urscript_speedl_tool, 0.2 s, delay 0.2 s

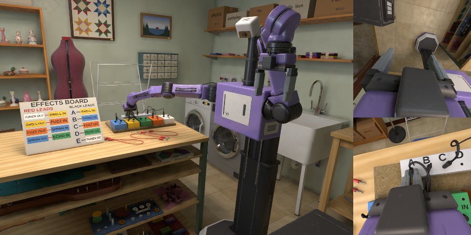R -376 468 1798, -34 73 59, 86 0 50, 11. L 298 110 715, 0 100 0, -51 0 86, 94. Base. Camera 1413, 1 26 97, 100 -3 0

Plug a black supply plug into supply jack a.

speedl(in_tool([0.023, 0.001, -0.031, 0.00, 0.00, 0.00]), a=5) # right
rq_move(255) # right
speedl(in_tool([0.000, 0.000, 0.000, 0.00, 0.00, 0.00]), a=5) # left
rq_move(0) # left
set_base([0.000, 0.000, 0.00])
